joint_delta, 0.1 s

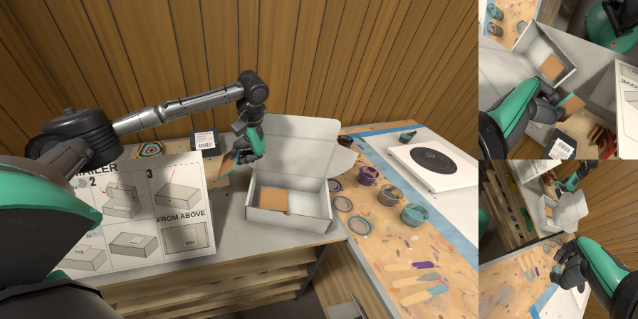R joints -1 57 25 124 90 -88 -49, 384 -318 293, 24 -8 -97, 35 94 1, 25, tips 15 27 124, 21 67 125, 4 66 125, -13 67 122, -27 69 109. L joints 68 49 -66 95 69 -96 -37, 477 273 199, -7 64 -76, -21 74 64, 3, tips 16 -36 125, 22 -55 126, 4 -54 125, -12 -51 122, -28 -49 109. Torso joints 338. Base. Head 29 40. Camera 93 41 602, 64 37 -67, 48 -88 -2

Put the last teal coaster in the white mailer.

R499499501500500500499499t500500500i501501500m500500500r500500500l500500500 L514382472407465477540497t499481493i499513495m500502499r500504498l500500500 B500500500
